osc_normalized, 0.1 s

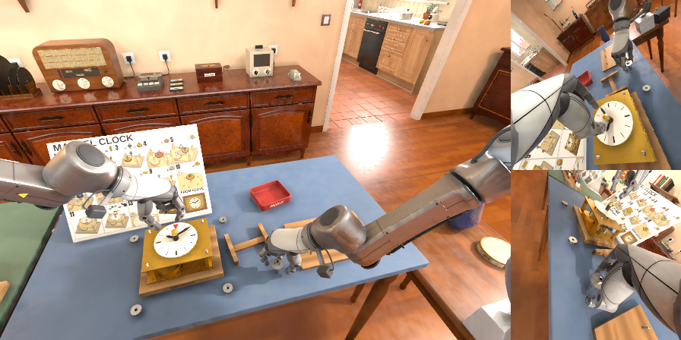R 478 -188 25, 3 6 -100, 64 76 7, 26, tips 14 22 134, 17 81 135, 7 47 74, -11 45 65. L 589 65 164, 1 -2 -100, -25 97 -2, 18, tips 15 -26 134, 17 -75 135, 7 -47 80, -11 -44 72. Base. Camera 139 -26 637, 76 -22 -61, -28 -96 0

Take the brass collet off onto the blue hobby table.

[0.000, 0.000, 0.000, 0.000, 0.000, 0.000, 0.46, 0.000, 0.000, 0.000, 0.000, 0.000, 0.000, 0.000, 0.000, 0.000, 0.000, 0.000, 0.000, 0.000, 0.000, 0.000, 0.000, 0.000, 0.000, 0.66, 0.000, 0.000, 0.000, 0.000, 0.000, 0.000, 0.000, 0.000, 0.000, 0.000, 0.000, 0.000, 0.000, 0.000, 0.000]
